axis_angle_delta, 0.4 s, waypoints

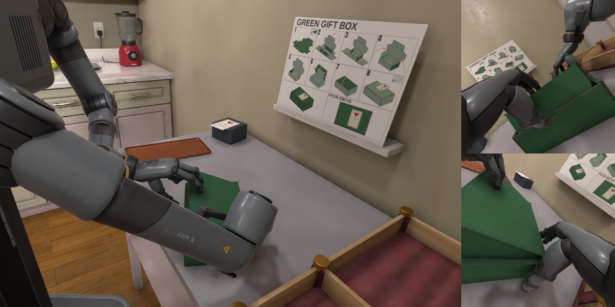R 620 -88 55, -6 18 -98, 38 91 14, 96, tips 17 -10 123, 29 105 124, 6 104 124, -13 40 66. L 467 -5 110, 61 8 -79, -79 -10 -61, 61, tips 17 -9 124, 27 -86 125, 6 -86 125, -13 -40 67. Base. Camera 559 -601 529, 2 89 -45, 100 0 4

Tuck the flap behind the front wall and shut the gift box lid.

right position: 0.0 0.0 0.0; gripper: 9.5; thumb: 0.0 0.0 0.0; index: 0.0 -0.2 0.1; middle: 0.0 0.0 0.0; ring: 0.0 0.0 -0.1
left position: -1.2 -0.1 -0.8; rotation: -0.11 0.99 0.01 16.9; gripper: 6.1; thumb: 0.0 0.0 0.0; index: 0.0 0.0 0.0; middle: 0.0 0.0 0.0; ring: 0.0 0.0 -0.1
